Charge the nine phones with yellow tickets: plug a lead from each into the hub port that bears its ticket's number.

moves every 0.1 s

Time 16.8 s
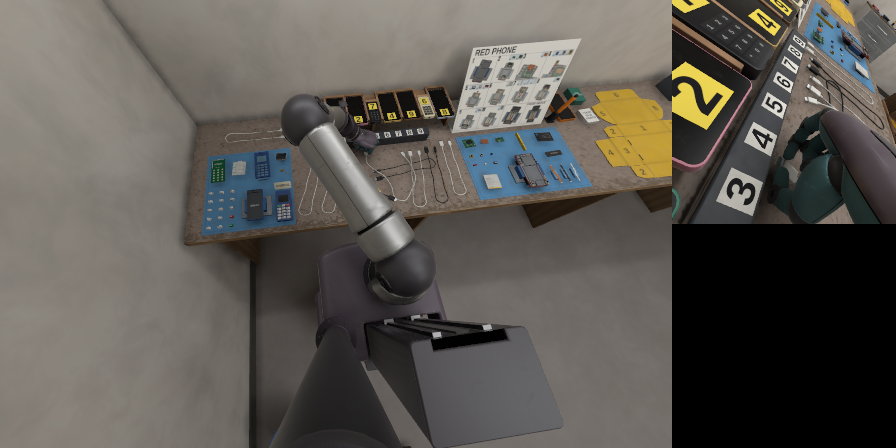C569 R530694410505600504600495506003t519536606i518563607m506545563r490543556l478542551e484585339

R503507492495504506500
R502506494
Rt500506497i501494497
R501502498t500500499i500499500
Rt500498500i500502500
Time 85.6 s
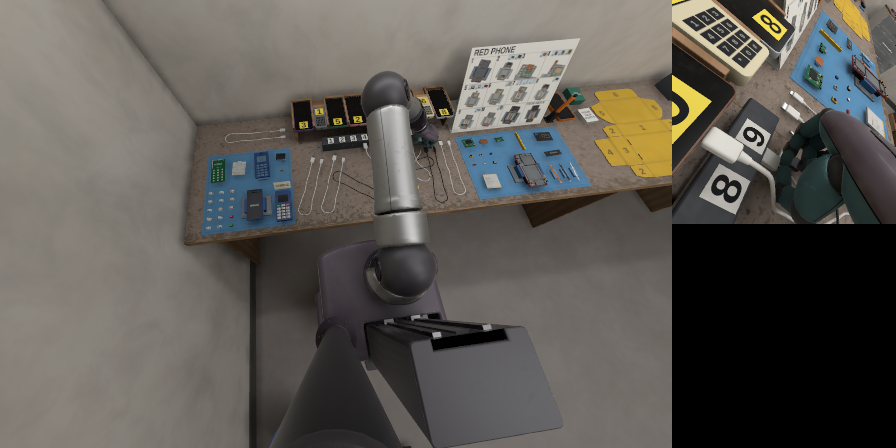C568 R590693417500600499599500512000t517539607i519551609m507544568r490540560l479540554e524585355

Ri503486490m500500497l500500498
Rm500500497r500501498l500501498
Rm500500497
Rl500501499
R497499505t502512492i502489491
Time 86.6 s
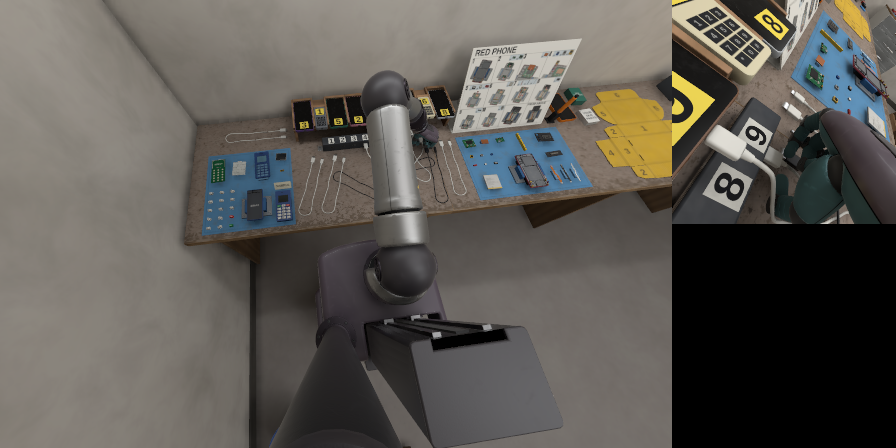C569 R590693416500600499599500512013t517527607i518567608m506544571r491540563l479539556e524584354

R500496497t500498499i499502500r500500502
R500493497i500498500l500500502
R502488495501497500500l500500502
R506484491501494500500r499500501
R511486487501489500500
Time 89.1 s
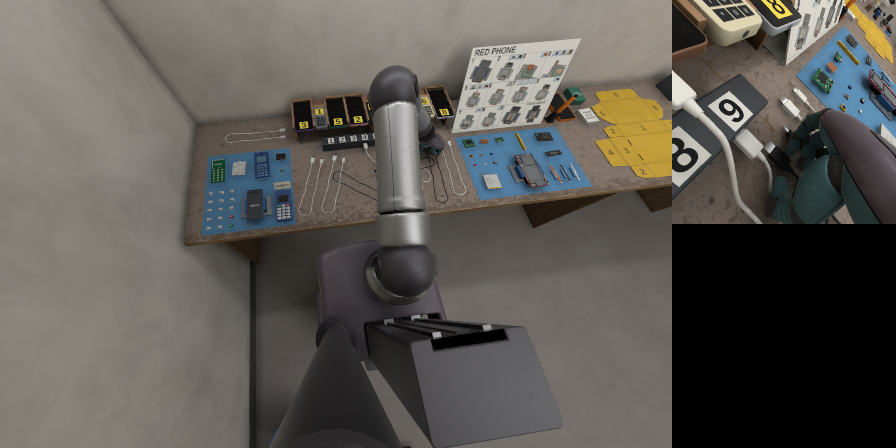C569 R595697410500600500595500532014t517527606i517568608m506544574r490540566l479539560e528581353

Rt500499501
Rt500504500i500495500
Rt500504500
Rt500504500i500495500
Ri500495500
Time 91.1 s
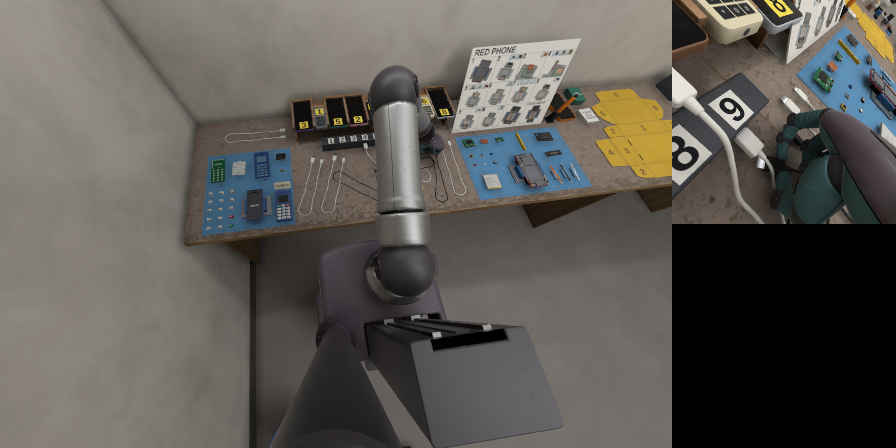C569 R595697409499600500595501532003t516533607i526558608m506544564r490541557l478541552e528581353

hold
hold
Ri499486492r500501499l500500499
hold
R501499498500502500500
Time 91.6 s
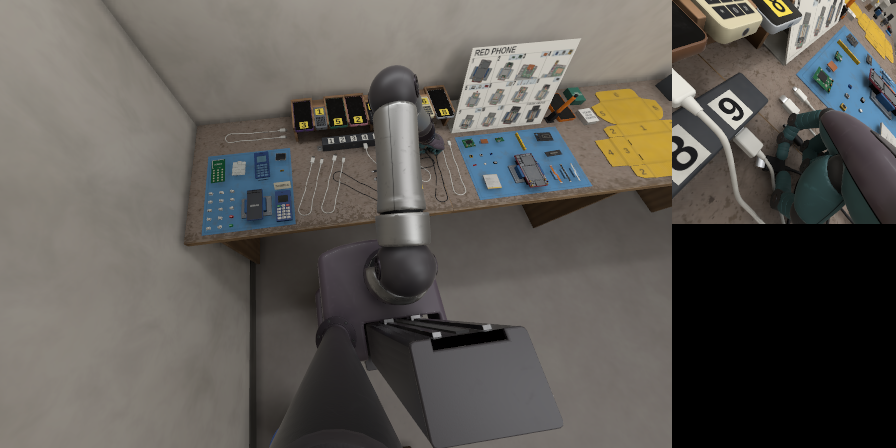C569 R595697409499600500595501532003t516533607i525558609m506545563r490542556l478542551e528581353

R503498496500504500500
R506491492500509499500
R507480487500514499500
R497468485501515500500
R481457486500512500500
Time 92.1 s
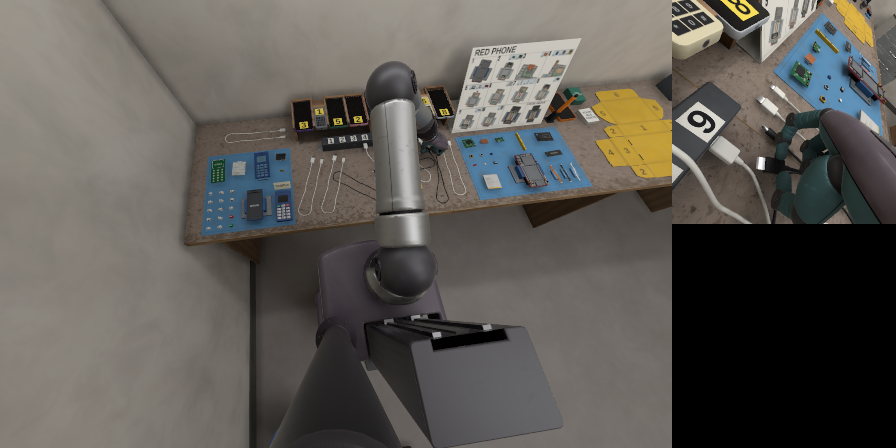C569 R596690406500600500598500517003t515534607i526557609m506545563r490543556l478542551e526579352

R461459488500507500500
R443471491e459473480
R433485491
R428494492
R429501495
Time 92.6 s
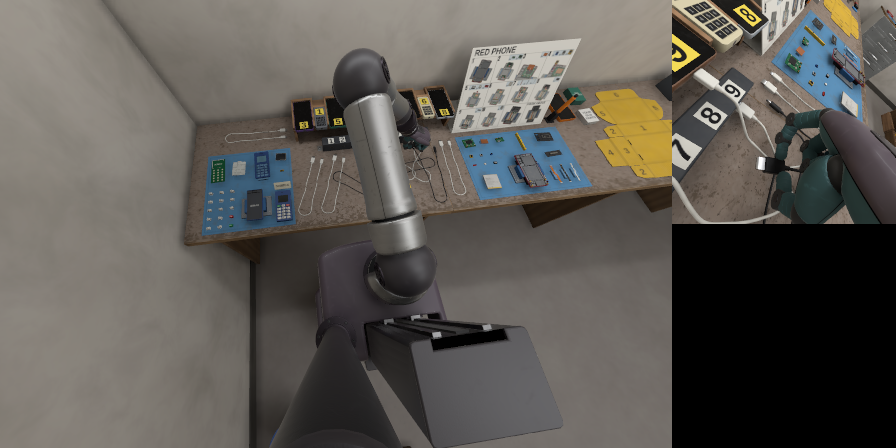C569 R575681403500600500599500513003t515534607i526557609m506545563r490543556l478542551e510569345

R432508498
R446517505
R466526512
R485527517
R496524517
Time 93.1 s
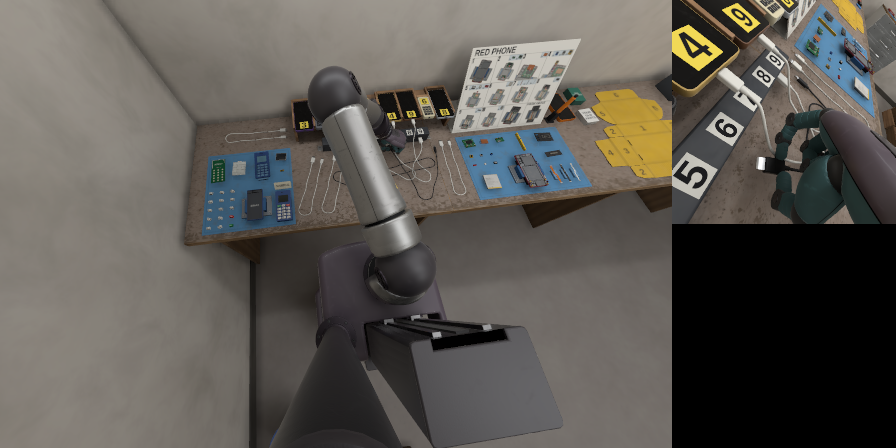C569 R556689406500600500599500513003t515534607i526557609m506545563r490543556l478542551e498575343

R500515513
R500508507
hold
hold
hold
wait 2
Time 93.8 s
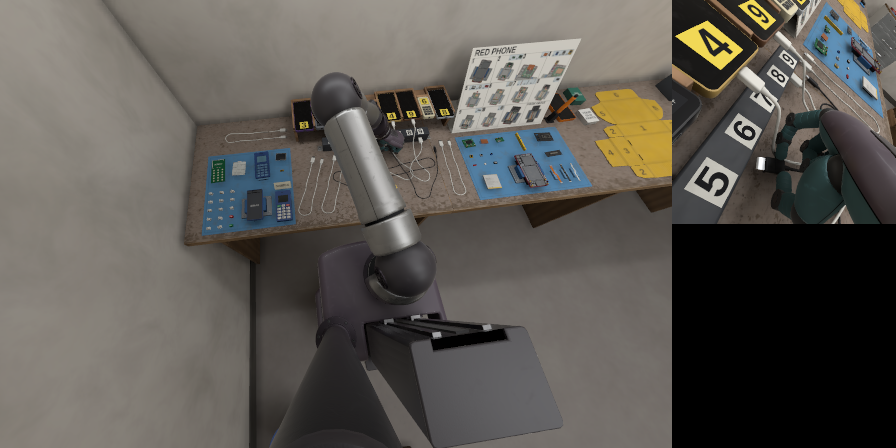C569 R555692409500600500599500513003t515534607i526557609m506545563r490543556l478542551e499579345

R497502497500499500500
R493504494500498500500
R490505492500497500500
R489506492500496500500
R489506492500496500500
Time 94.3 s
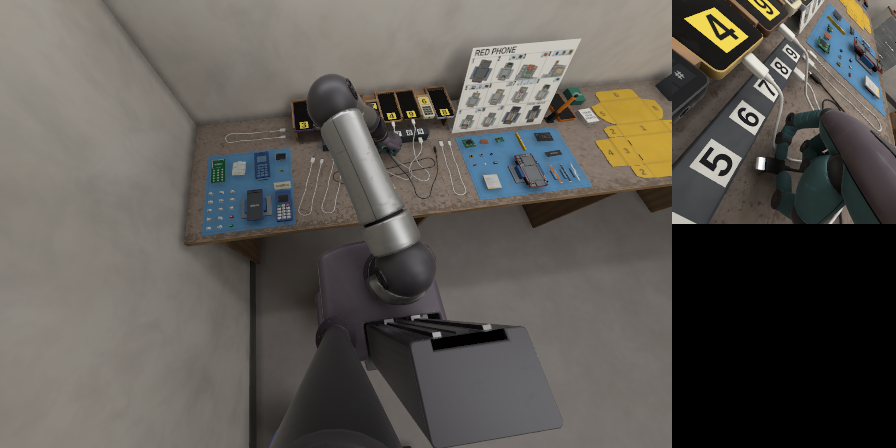C569 R552694407500600500599500516003t515534607i526557609m506545563r490543556l478542551e496579344

R490506492500496500500
R493506494
R496506496
Rt504509495i494492495m500500502r500499502l501500501
Rt503499498i493502497m500499506r500499503l501498506
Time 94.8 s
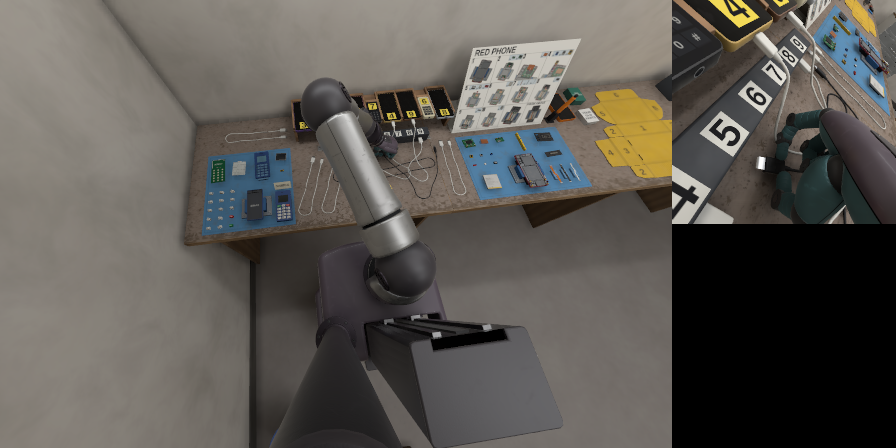C569 R550696405500600500598500519003t515533607i525558609m506545563r490542556l478542551e494580343

Rt502492500i494510498m500497509r500498508l501498505
Rt501491501i497511499m500499508r500499505l500498506
Ri497509501m500500506
Rt500498500i498503501m500501503r500500502
Ri499500500l501500502
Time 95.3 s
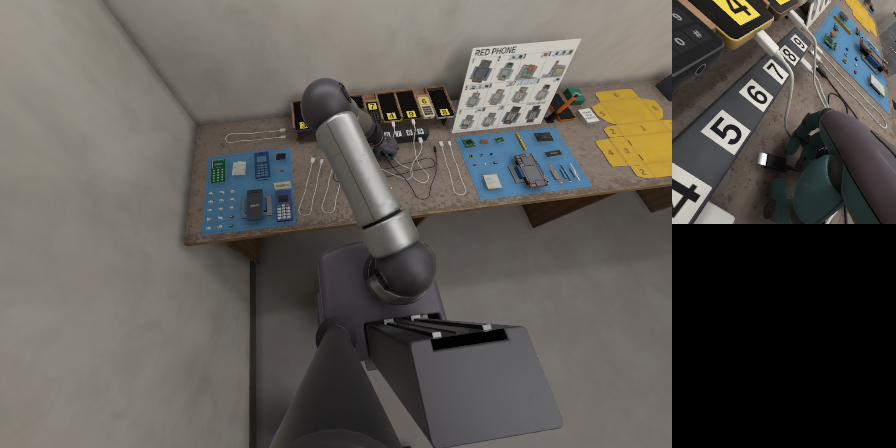C569 R550697405500600500598500519017t517525607i517570608m506543574r490540564l478539559e494581343

Rr500500502
Rr500500502
R501500499501499501500
R500499500501495501500
R499499502500490500500
R498499503500486500500
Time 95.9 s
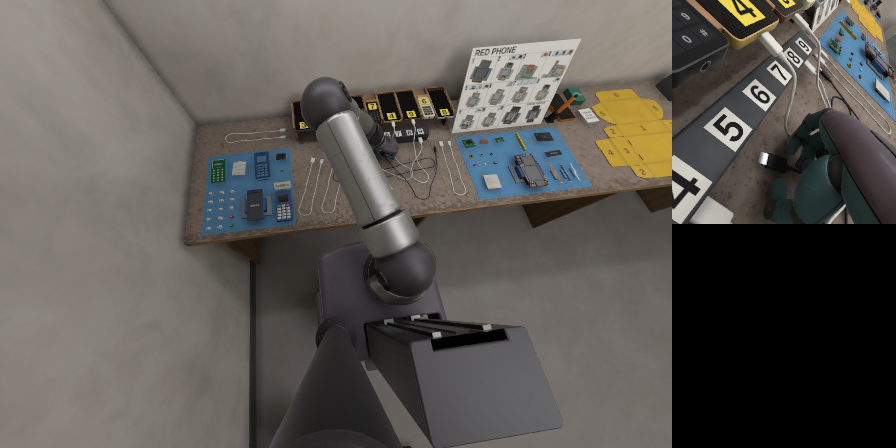C569 R549697406500600500597500526017t517525607i517569608m506543575r490540566l479539560e494580343

R498499503500486500500
R499499502500490500500
R500499501
hold
R501500499500499500500
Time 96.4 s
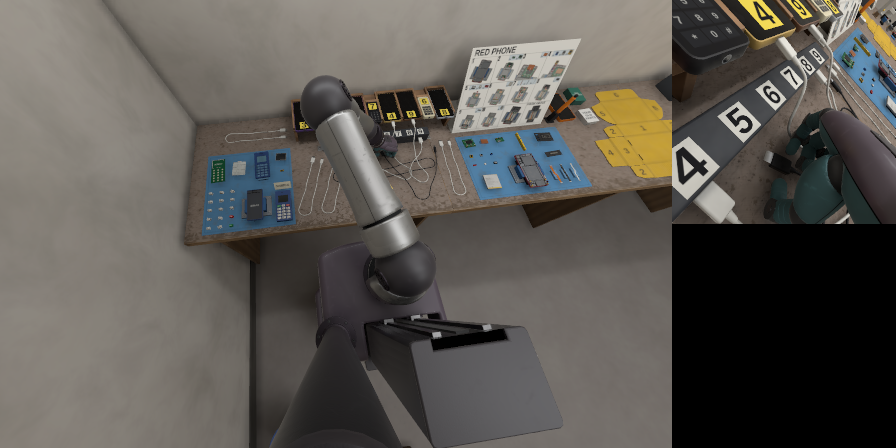C569 R549697406500600500593500536017t517525607i517569608m506543575r490540566l479539560e494579343

hold
hold
R501499498500497500500t500502499i500498500m500500499l500500499
R500499498500494500500t500505499i501496499m500500498r500500498l500501498
R499499497t500502499i500498499m500500499r499500500l500500499
R497501497t500499500i500501500m500500501r500500501l500500501
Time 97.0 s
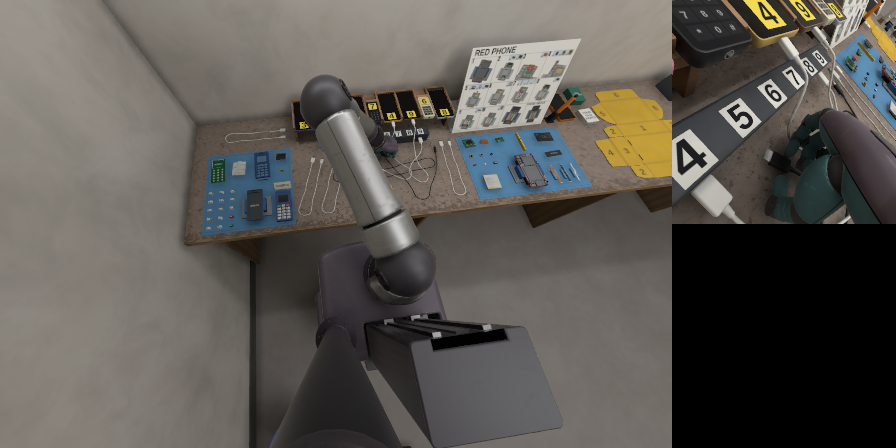C569 R549697406500600500591500540012t517528606i517566607m506543573r490540565l479539559e494578343

R498504498r500500501l500500501
R499507498
R500506499
hold
R500502499i500500501
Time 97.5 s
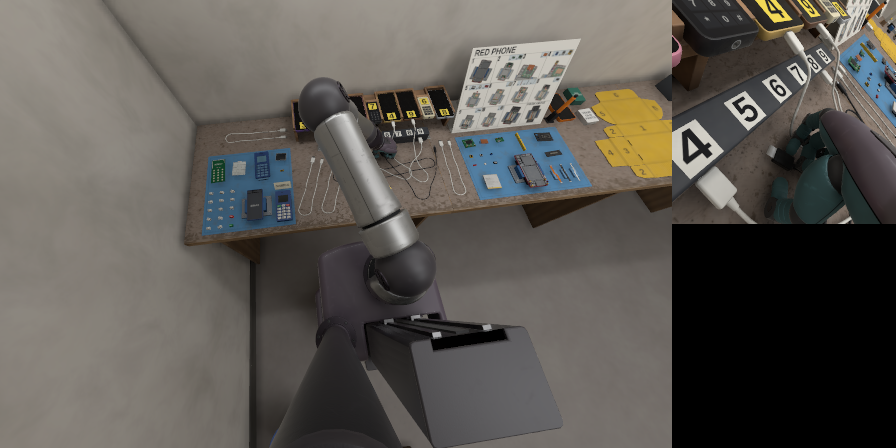C569 R548698406500600500591500541015t517526606i517568607m506543574r490540566l479539560e493580343

Rt500505500i500496501
hold
Ri500496501
Ri500496500
R499502498500500501500i500496500
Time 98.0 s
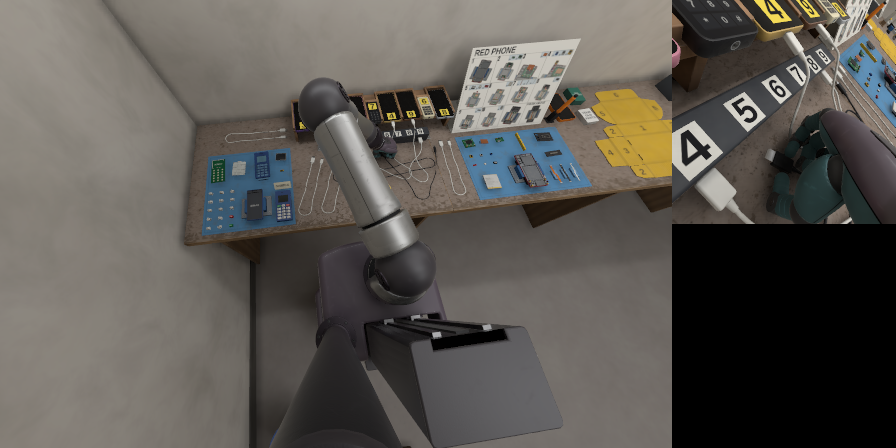C569 R548698406501600500591499541008t517531606i518564607m506543574r490540566l479539560e493580343

Rt500497501i500496501
Ri500496501
Ri500496501
Rt500498500i501495500
Ri501495500
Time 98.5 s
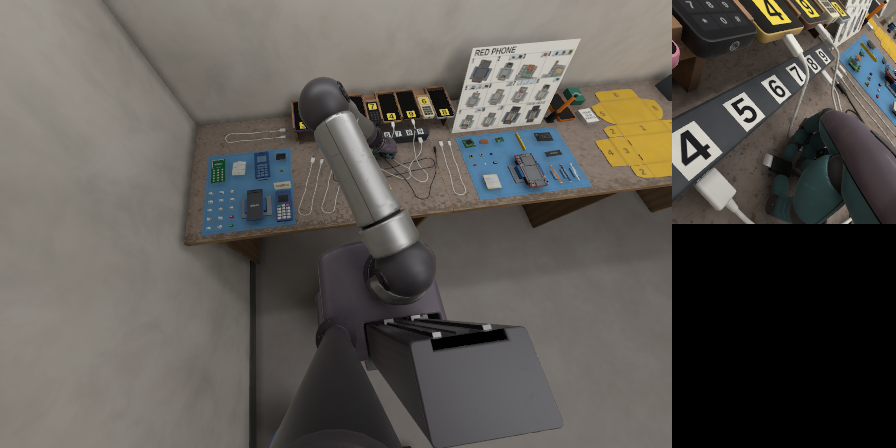C569 R548698406500600500591500541008t517528606i518560608m506543574r490540566l479539560e493580343

Ri500495500
Ri500496500
Ri500496500
Ri500495500
Rt500503499i500498499
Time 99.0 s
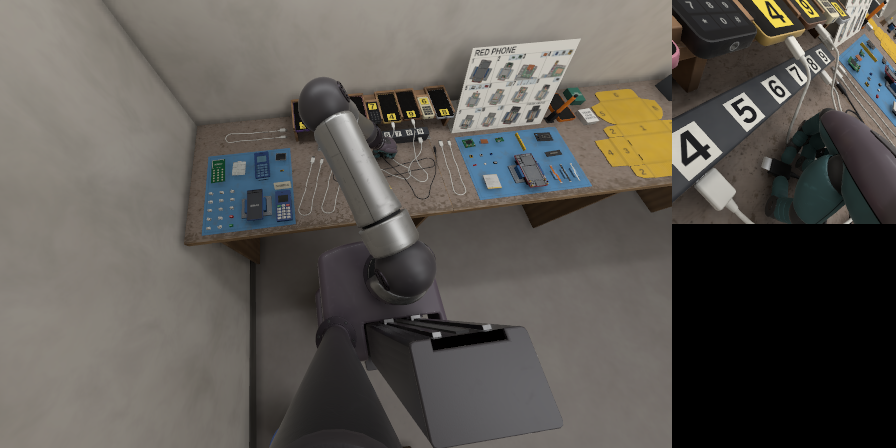C569 R548698406500600500591500541008t517527607i519556608m506543574r490540566l479539560e493580343

Rt501509497i501494497m500500497r500500497l500500498
Rt501513495i502490494l501500497
Rt501513495i502488494m500500497r500500497
Rt501512494i503487493m500500497r500500497l501501497
Ri503486493m500500497r500500497
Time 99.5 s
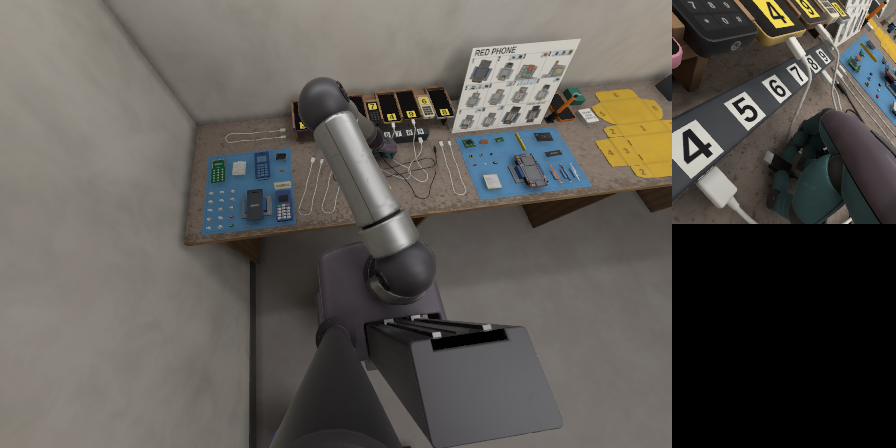C569 R548698406500600500591500541003t519533606i518558608m507544570r490540562l479540556e493579343

R501503499t500511495m500500497r500500497l500500498
Rm500500497r500500497l500500498
hold
Rt500511494i503485492m500500497r500501498l500501498
R501502499
R501499499500501500500
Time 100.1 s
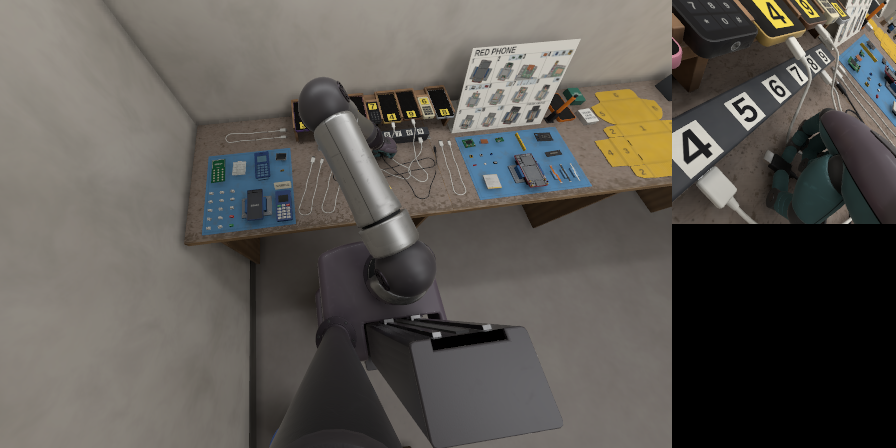C569 R548698406500600500591500541003t519533606i518558608m507544565r490541558l479541552e493579343

R502494499500503501500m500501498r499501498l500501499
R506489501500509501500
R512484503500515501500
R516486506501519500500t500512494m500501499r500502499
R518489509502519500500
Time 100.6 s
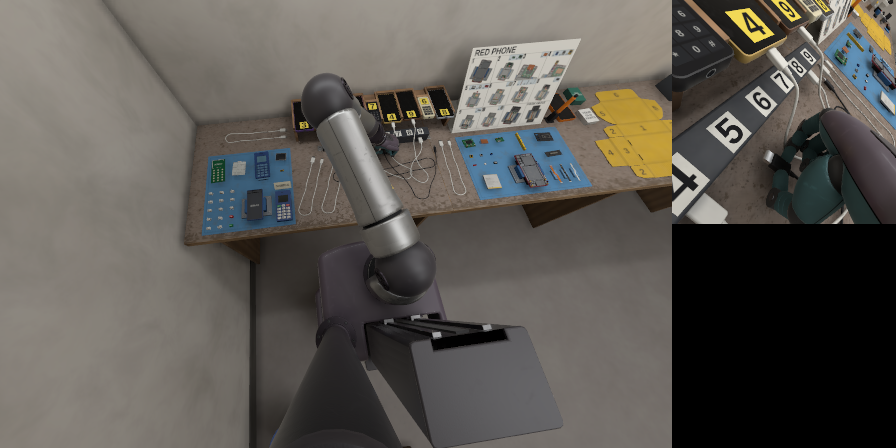C569 R551694407500600501596500529003t519533606i519558609m507545563r490542556l478542551e495578343

R517495509502516501500
R513498508502511501500
R509500504502507501500
hold
R502499500
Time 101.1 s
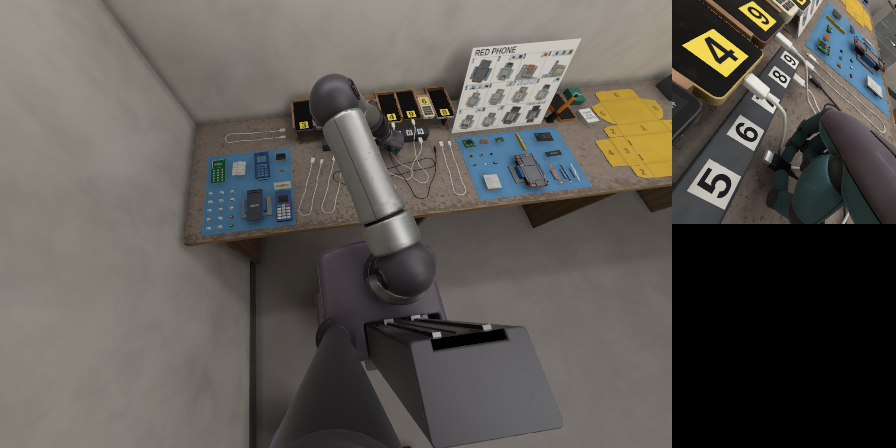C569 R555693410499600503599500513004t519533606i519558609m507545562r490543556l478542551e498580345

hold
hold
R500499501499499497500e498505501
R500499502498499493500e492510500
R499499503497498491500
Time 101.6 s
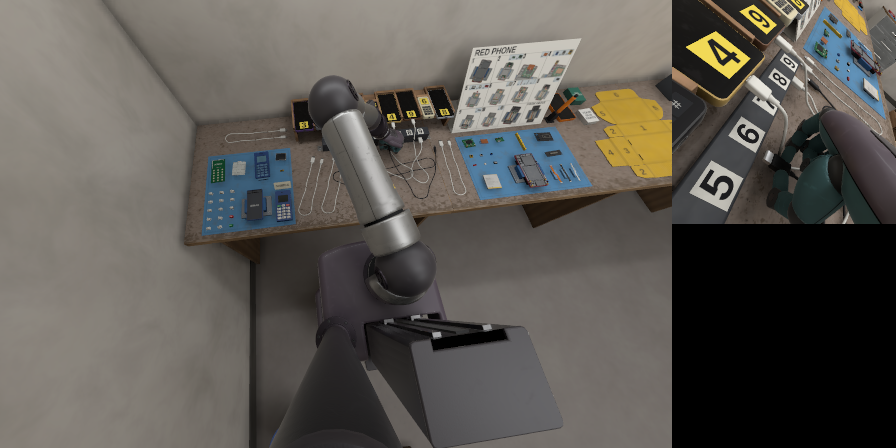C569 R555693410503600502599497513004t519533606i519558609m507545562r490543556l478542551e497581345

R499499503497498490500
R500499503497498490500
R500499503497499490500
R500500503498499493500
R500500504
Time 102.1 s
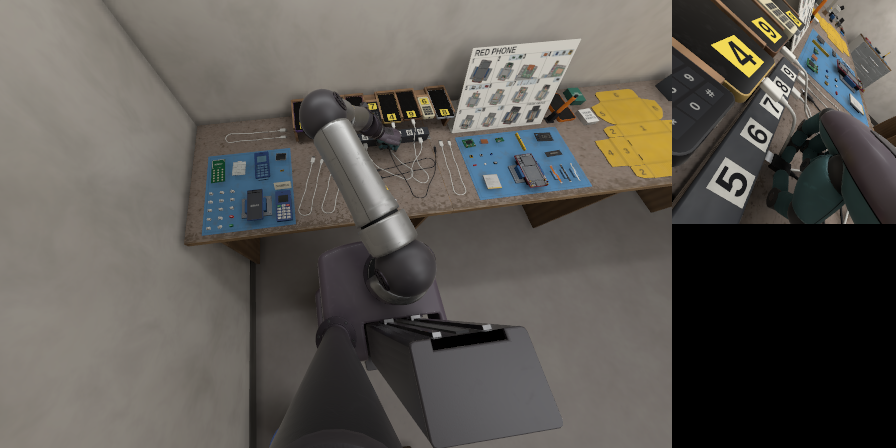C569 R556693412516599498598485516004t519533606i519558609m507545562r490543556l478542551e492587345

R500500503
R500499503
R500499502
R500499502500500499500
R500500503501500498500
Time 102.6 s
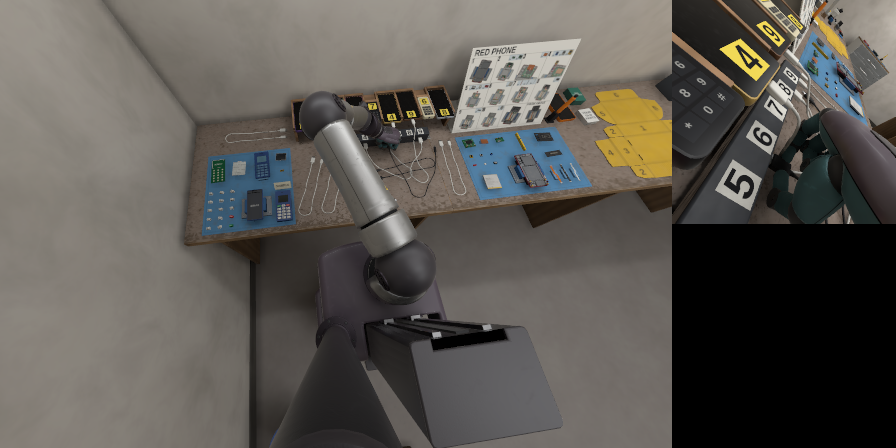C569 R555693413517599498597484516004t519533606i519558609m507545562r490543556l478542551e492589345

R499499505
R498499507501500498500
R498499508500500498500
R498499507
hold
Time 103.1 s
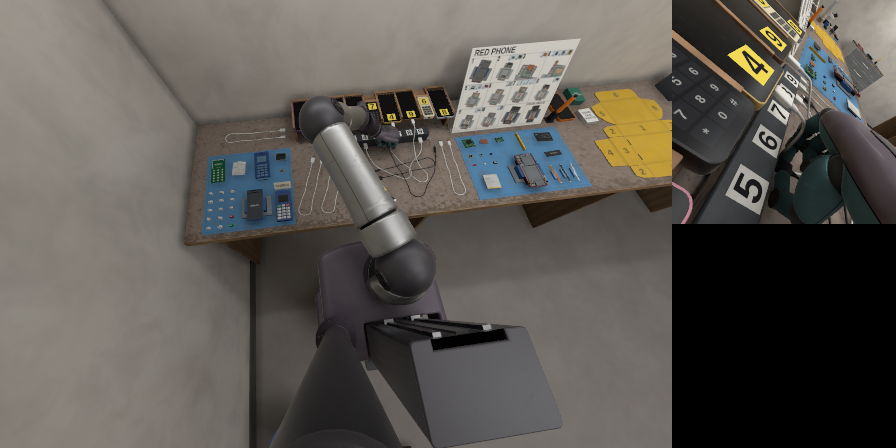C569 R555693415520598498597481515003t517533606i518558610m507545562r490543556l478542551e491591346

hold
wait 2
R500499501
R501499500t501508496i502489493m500499503r500499502l500499501
R500499499500500500500t500501499i500499497m500499506r500497506l501497503
Rt500496501i499506498m500498508r500498506l501498507
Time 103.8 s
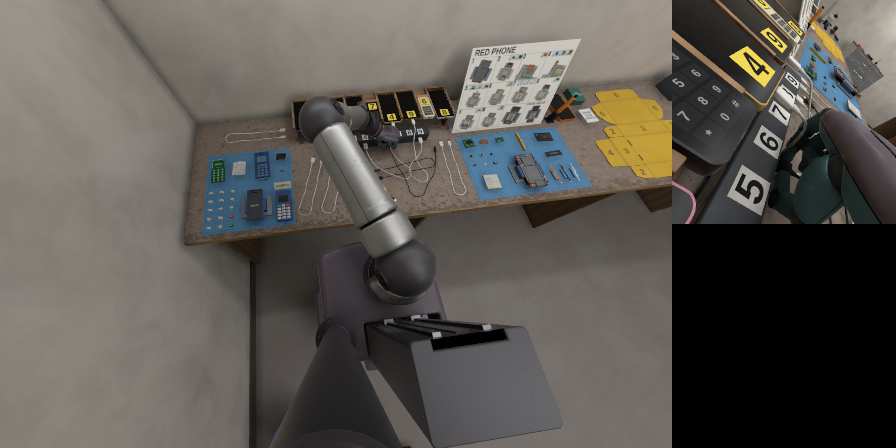C569 R555693415520598499597481516003t517533606i518559609m507544565r490542558l478540553e491591346

Rt500495501i499506498m500500506
R501499498500500501500t500495502i499505499m500501504r500500502l500500504
R502500493500501506500t500498500i500502500m500500504r500500502
R503500489501501511500t500500499r500500502l500500501
R504500485501502515500r500500502
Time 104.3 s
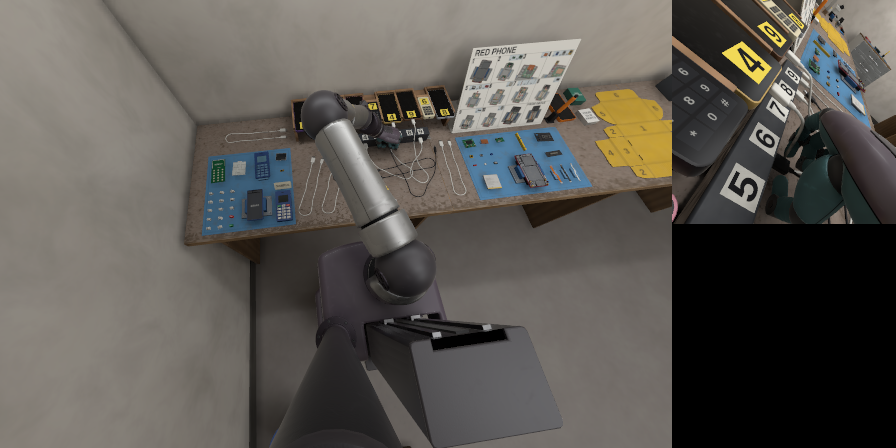C569 R555693413513599499598487515011t517528607i518566608m507543574r490541564l478539559e493588345

R504501484502502516500r500500502
R504500488501502512500
Rr500499501
R501499497500500503500
Rt500505500i500495500
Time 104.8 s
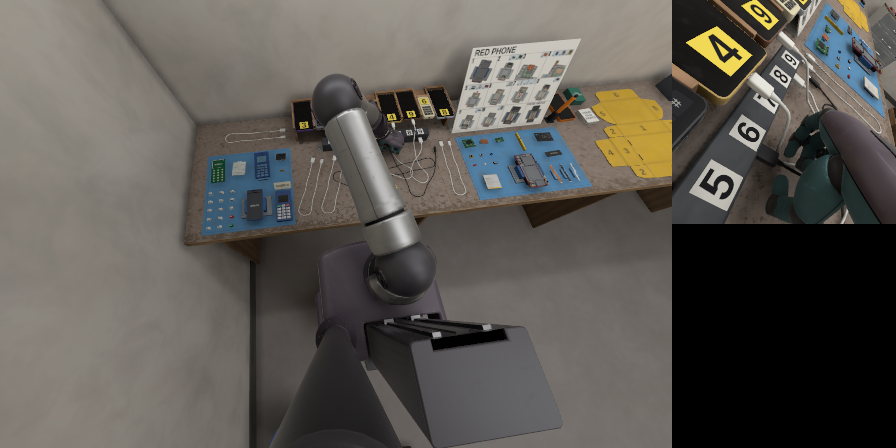C569 R555693410500600500599500513011t517529606i518565608m507543574r490540566l478539559e499580346

hold
Ri500495500
Rt500502500i500495500
Ri501495500
Rt500502500i501495500
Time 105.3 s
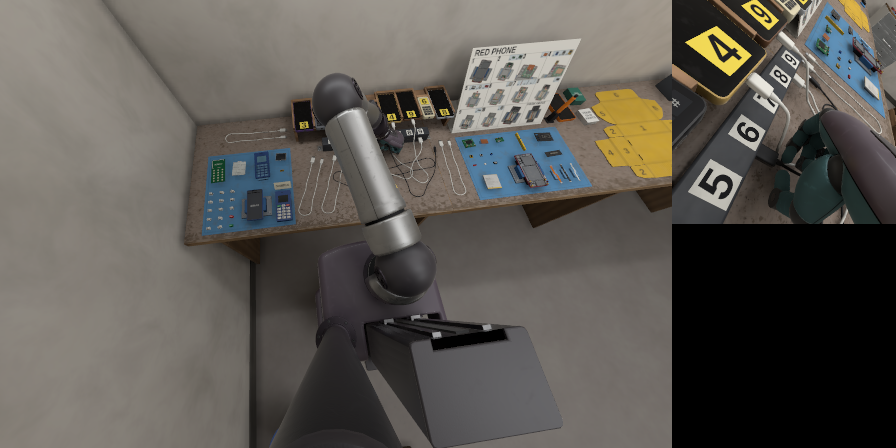C569 R555693410500600500599500513001t517534606i519557608m507543574r490540566l478539559e499580346

Rt500503500i500495500
Rt500503500i500495500
Rt500503500i501495499
Rt500503500i501495499
Rt500504499i501495498
Rt500505499
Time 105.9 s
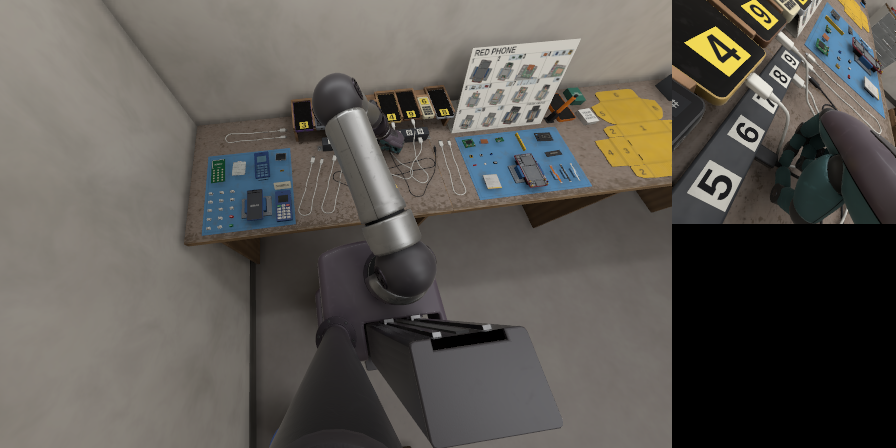C569 R555693410500600500599500513000t518538607i519552609m507543574r490540566l478539559e499580346

Rt500501499i500499499
Rt500505496i501494496m500500499r500501499
Rt501510494i502490493m500500497r500500497l501500497
Rt502514492i503487491
R500499500m500500497r500500497
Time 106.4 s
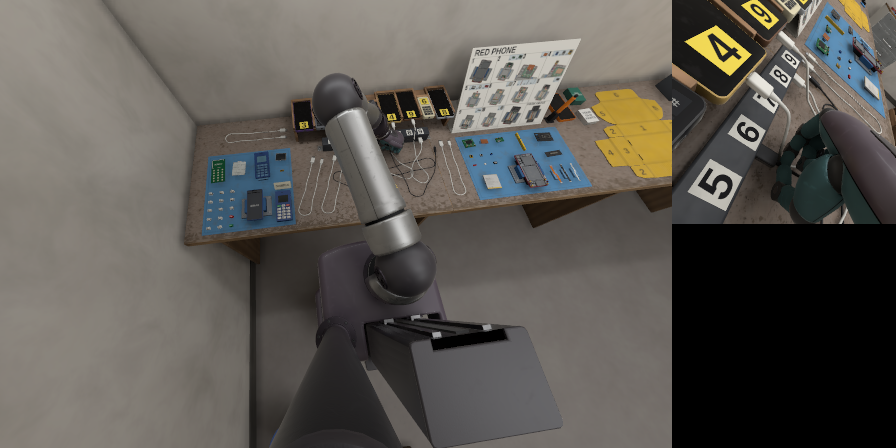C569 R555693410500600500599500513000t518540606i520549607m507543571r490540563l479539557e499580346

R499498502m500500497r500500497l501501498
R499498505m500500497r500500497l501501498
R498497507m500500497r500500497l500500498
R498496509m500500497r500500497l500500498
R497496510i503488492m500500497l500500498
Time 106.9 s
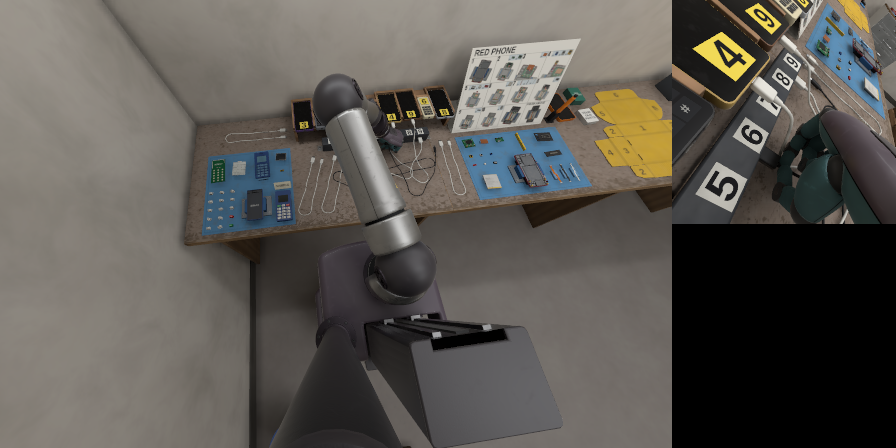C569 R555692411500600499599500513000t517540606i519551608m507544567r490540559l479540553e499580347

R497497510m500500497r500501498l500501498
R497499509m500500497
R497500508t503513492m500501498l500501499
Ri503487490r499501499l500501499
hold
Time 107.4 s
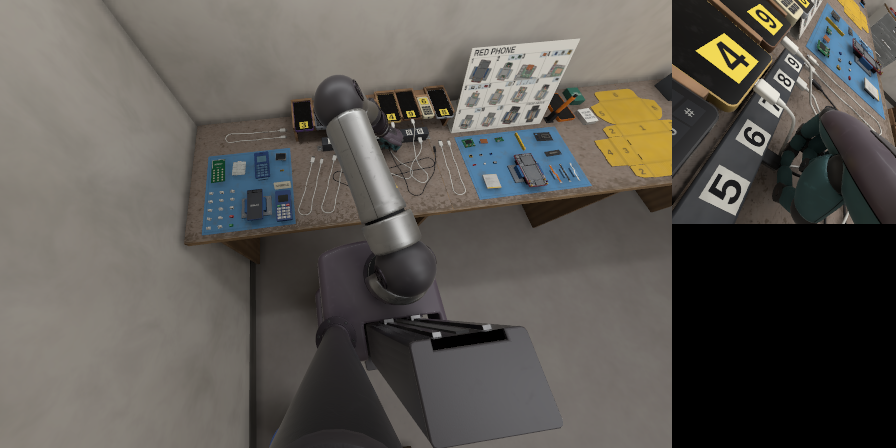C568 R555693412500600499599500513000t516539607i519551609m507545563r490542556l478542551e500581347

Rr500501499
Rr500502499
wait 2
R499499502t503511493i503489492r500500501
R501499498500500500500t502502498i501500496m500500502r500498503l501498502
R501499497t501491500i499512499m499499507r500499505l500499505
R500499499t501487500i498516499r500499505l500499505
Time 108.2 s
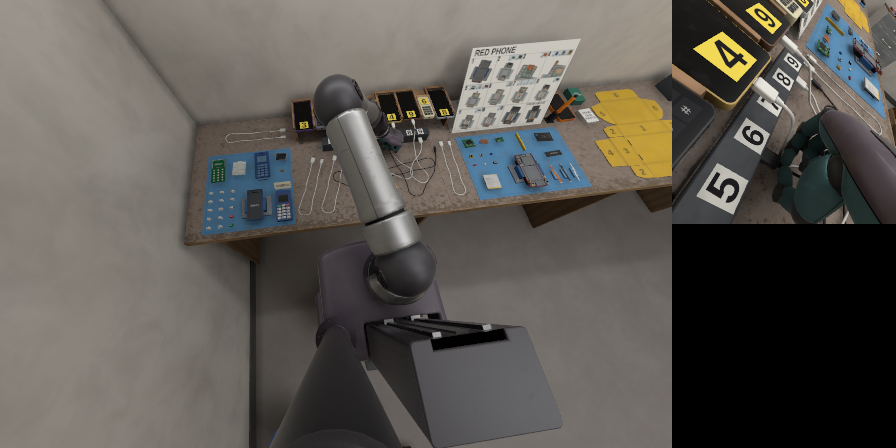C569 R555693411500600500599500513000t517538606i519555607m507544566r490541559l479540553e500581347

R500499498t500487501i497516501m500500506l500499503
R500498497t500493500i499508500m500500505r500500502l500500502
R500494497t500498500i500502500m500500504r500500502l500500502
R501487498i500499500r500500502
R501476498r500500502l501500502
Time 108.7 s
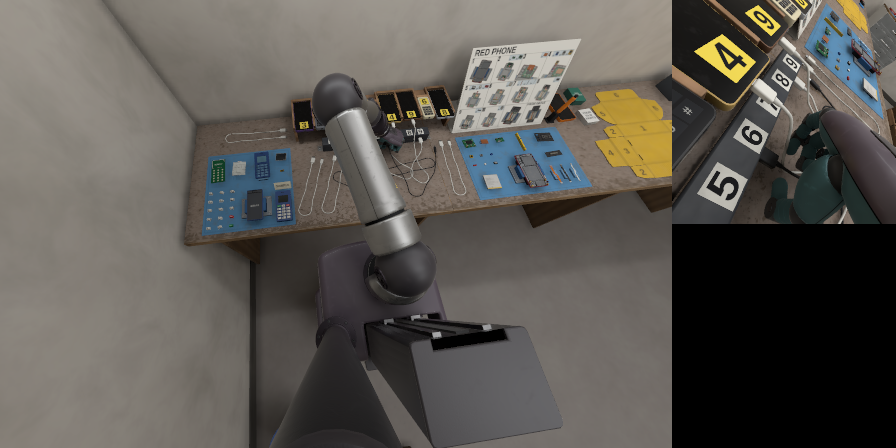C569 R555691411500600499599500513016t517526607i517569608m506544574r490541564l478540558e499580346

R502465498501501500500
R508454497501502500500r500499501
R518449498500503501500r500499501l500499501
R535459500500506501500
R552475503500508501500
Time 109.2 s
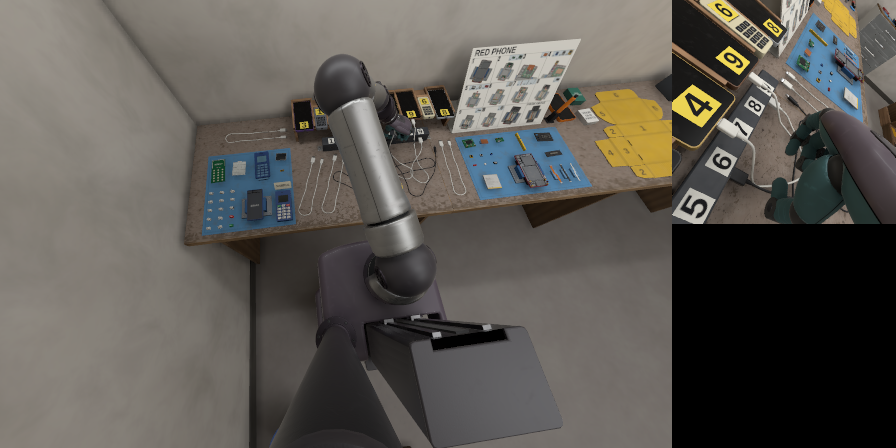C569 R558676410500600500599500510015t517526607i517568608m506544574r490540565l479539560e503568342

R563489506500510500500
R568496506500511500500
R569499506500511500500
R569500506500511500500
R569500506500511500500
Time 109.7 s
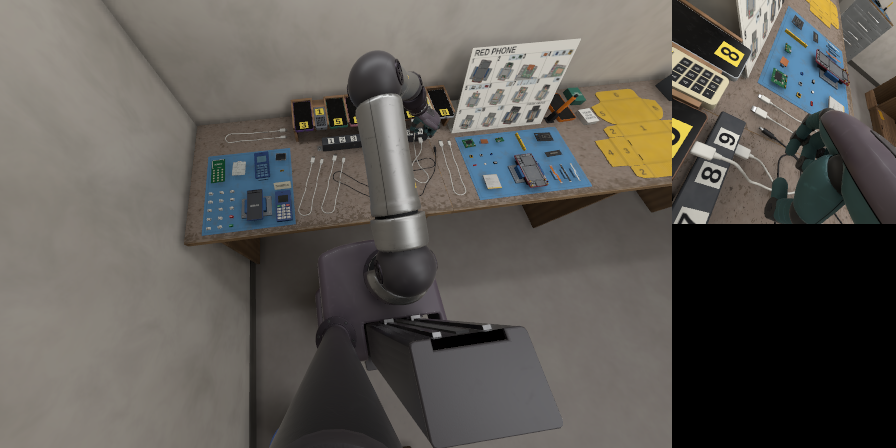C569 R583672413500600500600500496015t517526607i517568608m506544574r490540566l478539560e518572348

R568502506500510500500
R562514505501509500500
R553528504501507500500
R538538503
R525541501
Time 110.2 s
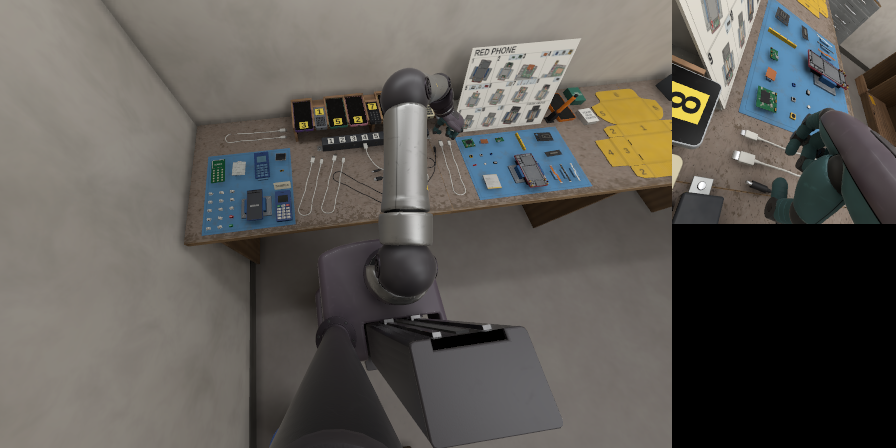C569 R609679415499600500599501483015t517526607i517568608m506544574r490540566l478539560e535585354

R514535500
R508527499500500499500
R504516500
hold
hold
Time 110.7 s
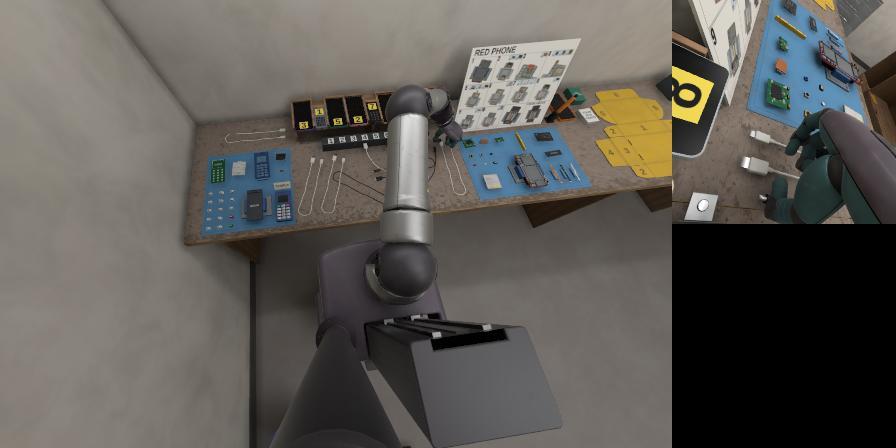C569 R613690416500600500598500483015t517526607i517568608m506544574r490540566l478539560e539594356

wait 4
R499499498
hold
hold
hold
R499506504t500499500i500501500
